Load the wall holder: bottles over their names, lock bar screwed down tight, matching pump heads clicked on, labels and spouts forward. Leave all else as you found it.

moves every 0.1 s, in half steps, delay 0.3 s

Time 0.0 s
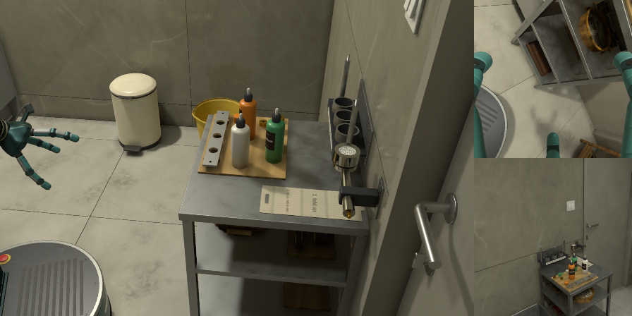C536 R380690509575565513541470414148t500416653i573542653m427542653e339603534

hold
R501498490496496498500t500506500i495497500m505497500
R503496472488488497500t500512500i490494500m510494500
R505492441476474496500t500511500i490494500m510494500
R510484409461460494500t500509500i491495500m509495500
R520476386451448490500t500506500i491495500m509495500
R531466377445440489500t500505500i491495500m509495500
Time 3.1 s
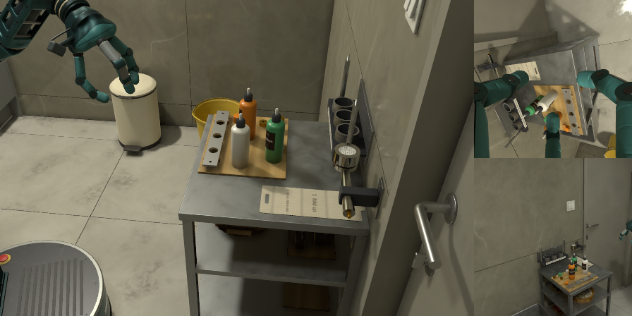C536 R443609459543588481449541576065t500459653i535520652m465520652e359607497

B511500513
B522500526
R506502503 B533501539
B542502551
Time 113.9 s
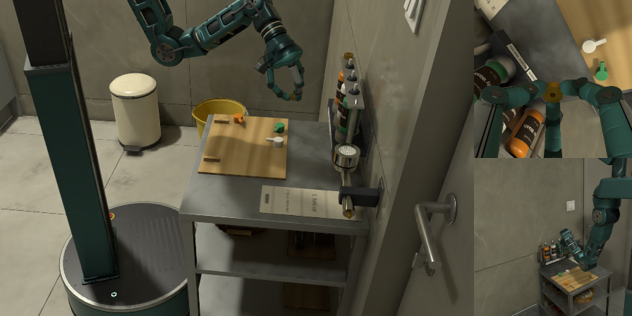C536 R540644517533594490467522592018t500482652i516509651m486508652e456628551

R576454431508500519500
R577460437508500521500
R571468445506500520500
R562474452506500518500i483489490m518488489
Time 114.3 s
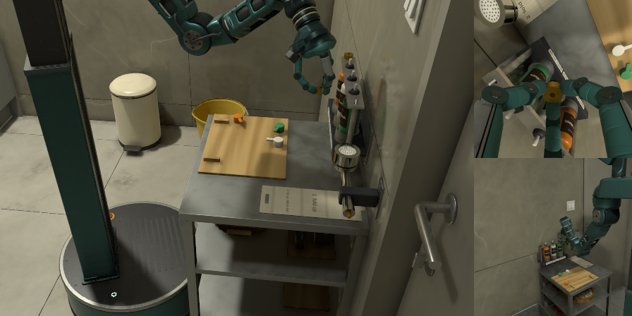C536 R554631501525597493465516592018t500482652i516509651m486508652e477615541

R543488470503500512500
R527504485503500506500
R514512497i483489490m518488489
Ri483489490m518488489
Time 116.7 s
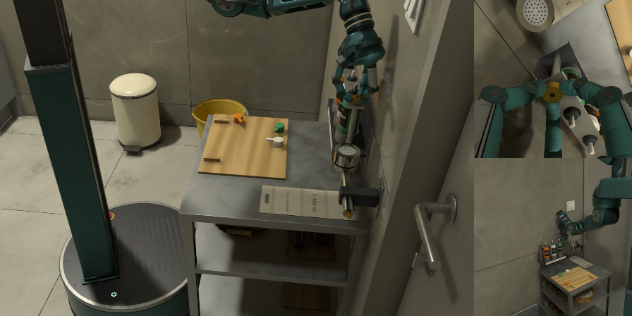C536 R570631489508600497463506593018t500482652i515509651m486508652e498586529

Ri484488490m517487489
Rt500511495i489492494m511491494
R496498498502502498500t500503499i497498499m503498499
R496498498504506496500t500499500i501500500m499500500
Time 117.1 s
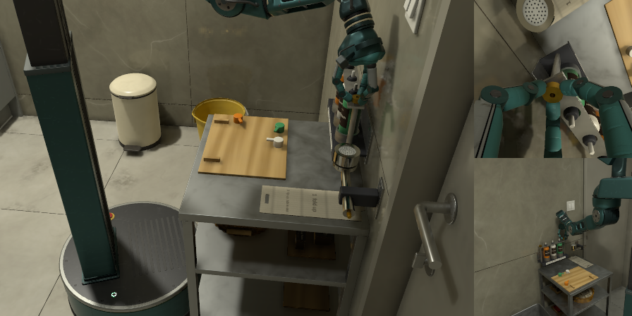C536 R570631489508600497463506593018t500482652i515509651m486508652e498586529

R496498498505510493500t500499500i501501500m499500500
R496496496507512493500t500498499i502501499m499501499
R493496495511518489500t500498499i502501499m499501499
R493496495513524487500t500493500i506504500m493504499
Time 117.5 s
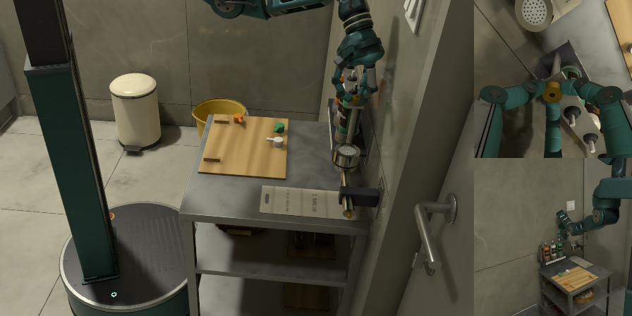C536 R570631489510599499466505594021t500480652i517510652m484509653e497587529

R491502495515526485500t500488501i511506501m488507499
R491506495516528482500t500485501i513508501m483510498
R491510495518530482500i510506501m489506500
R494510497518530482500m495503500
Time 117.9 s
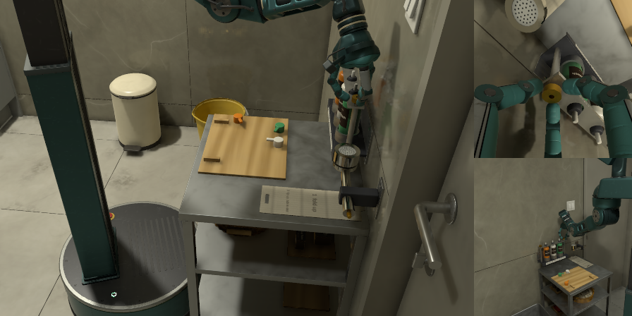C536 R569631488518598504478500598028t500477652i519511651m480512653e496589528

R492512499517528484500m500500501
R494514501515524485500
R494514501513520487500
R496512500511516491500
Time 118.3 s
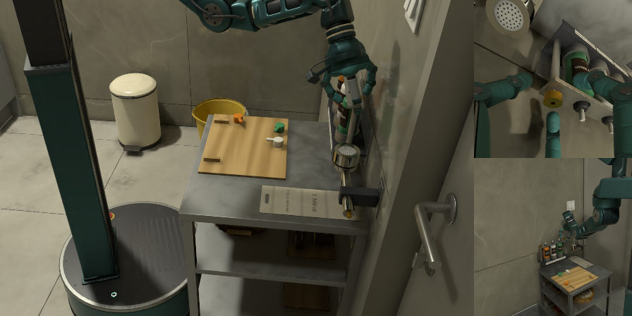C536 R568632487534593511502487599058t500463653i531518652m466519652e492594525

R496510500507512493500
R496508500
hold
R500500500500500500500m501500500
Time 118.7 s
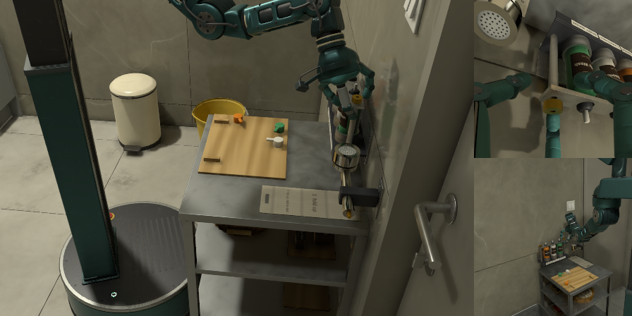C536 R567635487544589514514478596058t500463653i532518652m467519653e488598525

hold
hold
R495500490
R492500483
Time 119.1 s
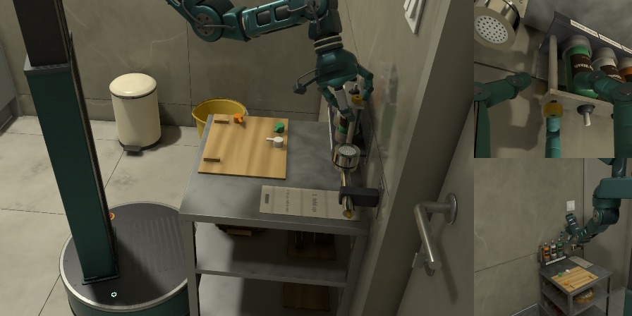C536 R566636487545588514515477596058t500463653i532518652m467519653e487599525

R490498479
R488498481
R484498483500502500500m504498499
R483500486m505497499
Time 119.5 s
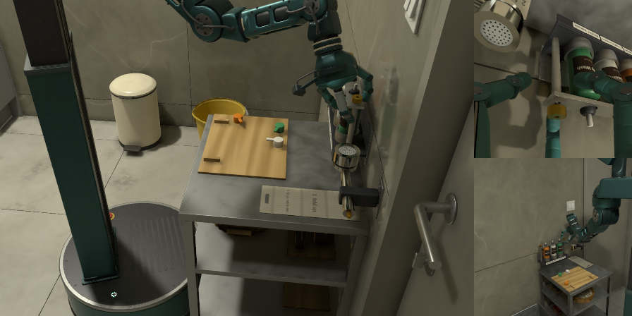C536 R566636486545588514515477596059t500463653i532518652m466520653e487599524

R481500490m507496498
R480498496m508495498
R478500502m509495498
R479500508
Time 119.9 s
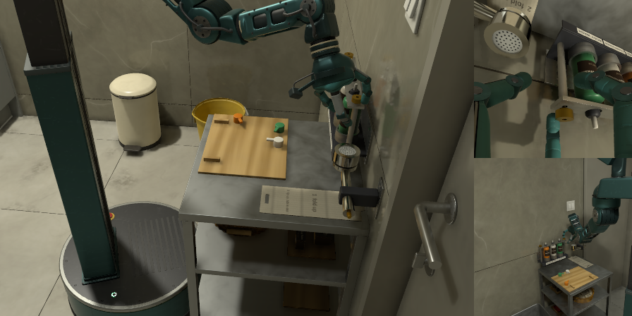C536 R563636482545588514516477596061t500463653i532518652m463521654e485600523

R481500514
R486500517
R492502517
R495500514m498501500
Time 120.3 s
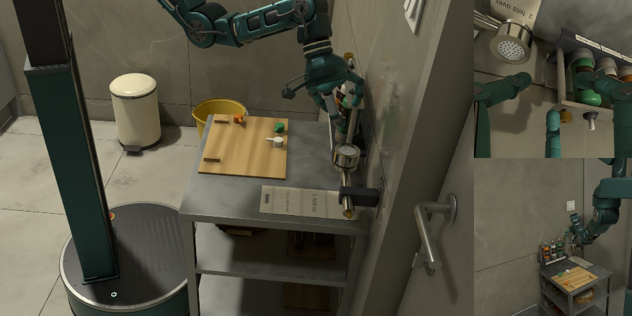C536 R559636481545588514517477596056t500462653i532518652m470517652e483602523

R497502516
R502500518m496502501
R508500517m495503501
R511500515m494503502
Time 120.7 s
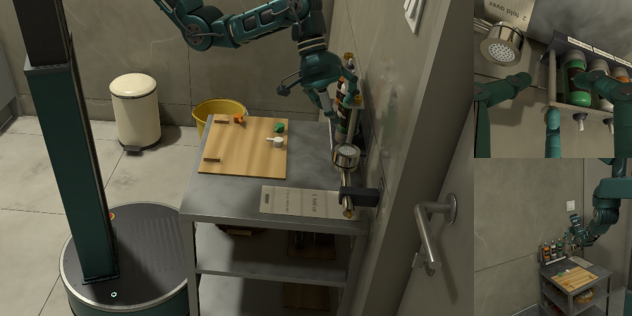C536 R557636485545588514516477596054t500462653i532518652m473516651e481605524

R515500513m493504502
R519502508
R522502502m491505502
R524500498m491505502
